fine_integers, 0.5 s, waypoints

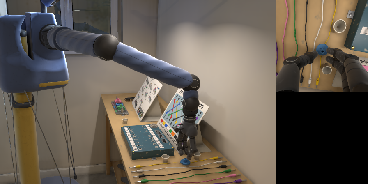R 545 -988 919, -1 0 -100, 12 99 0, 24, tips 0 -24 177, 15 22 178, -15 23 178. Base. Camera -225 -1920 1566, 45 85 -27, 89 -46 2
54514,-98784,91913,-1931,-31277,8,2432,0,-2413,17660,1517,2236,17804,-1517,2304,17842,0,0,0

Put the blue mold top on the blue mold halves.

54273,-99103,89625,-1935,-31271,9,2451,0,-2445,17654,1517,2225,17808,-1517,2311,17851,-2,0,0
